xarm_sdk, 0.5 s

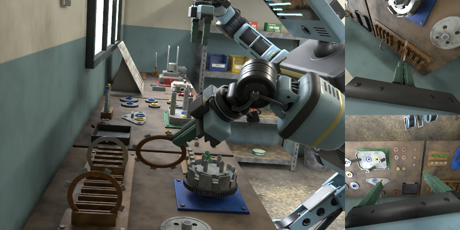R 458 -295 362, 0 0 -100, 0 100 0, 110. L 695 306 190, 46 -57 -68, 22 82 -53, 2. Base. Camera 946 1064 434, -28 -93 -24, -96 27 8
right.set_servo_cartesian([457.8, -295.0, 362.2, 180.0, 0.1, 180.0])
right.set_gripper_position(850)
left.set_servo_cartesian([695.2, 306.3, 190.3, -142.0, 30.2, -173.4])
left.set_gripper_position(13)
base.move(0.0, 0.0, 0.0)

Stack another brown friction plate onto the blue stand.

right.set_servo_cartesian([457.9, -295.2, 362.0, 180.0, 0.0, 180.0])
left.set_servo_cartesian([627.6, 290.7, 186.7, -123.2, 17.4, -169.5])
left.set_gripper_position(2)
